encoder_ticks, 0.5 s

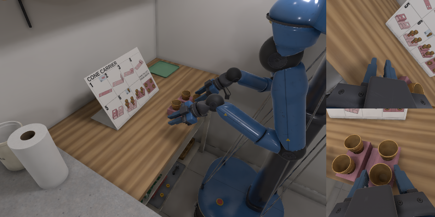R joints -46 -19 134 -18 -73 23, 383 -3 938, 67 25 -70, 36 -93 0, 63. L joints -2 -30 141 -18 -61 47, 409 261 960, 76 23 -60, 52 -78 35, 21. Torso joints 682. Base. Camera 102 868 1591, 39 -67 -64, -86 -50 0
1530,1829,3577,1839,1219,2312,63,2021,1705,3657,1848,1352,2583,21,682,0,0,2048

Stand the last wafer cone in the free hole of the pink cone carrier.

1519,1873,3682,1841,1075,2274,94,2020,1706,3657,1847,1351,2584,94,682,0,0,2048
